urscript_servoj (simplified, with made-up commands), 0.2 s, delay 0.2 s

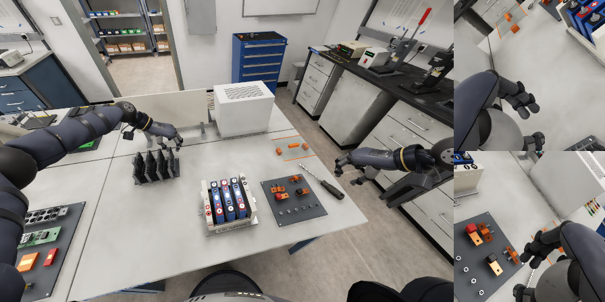R joints 112 105 -113 122 97 -56 -21, 390 -400 243, 0 0 -100, 82 57 0, 27, tips 15 26 124, 24 68 125, 6 68 125, -10 40 66, -21 39 60. L joints 81 40 -94 63 126 -61 -72, 619 207 167, 0 -4 -100, -14 99 -4, 24, tips 15 -27 124, 24 -66 126, 6 -66 125, -10 -40 66, -22 -39 60. Torso joints 866. Base. Camera 129 -4 676, 67 -4 -74, -5 -100 0
right: servoj([1.9513, 1.8290, -1.9775, 2.1224, 1.6883, -0.9713, -0.3644])
right: rq_move(182)
right: set_thumb([0.015, 0.026, 0.124])
right: set_index([0.024, 0.068, 0.125])
right: set_middle([0.006, 0.068, 0.125])
right: set_ring([-0.010, 0.040, 0.066])
right: set_little([-0.021, 0.039, 0.060])
left: servoj([1.4071, 0.6996, -1.6334, 1.0989, 2.2018, -1.0666, -1.2608])
left: rq_move(192)
left: set_thumb([0.015, -0.027, 0.124])
left: set_index([0.024, -0.066, 0.126])
left: set_middle([0.006, -0.066, 0.125])
left: set_ring([-0.010, -0.040, 0.066])
left: set_little([-0.022, -0.039, 0.060])
set_torso([0.866])
set_base([0.000, 0.000, 0.0000])

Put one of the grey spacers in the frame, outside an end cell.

right: servoj([1.9514, 1.8304, -1.9774, 2.1228, 1.6884, -0.9717, -0.3654])
right: rq_move(181)
right: set_thumb([0.015, 0.025, 0.124])
left: servoj([1.3598, 0.6772, -1.5918, 0.9276, 2.2143, -1.1316, -1.3743])
left: rq_move(190)
left: set_thumb([0.014, -0.027, 0.124])
left: set_ring([-0.010, -0.040, 0.067])
left: set_little([-0.021, -0.039, 0.060])
set_base([0.000, 0.000, -0.0002])
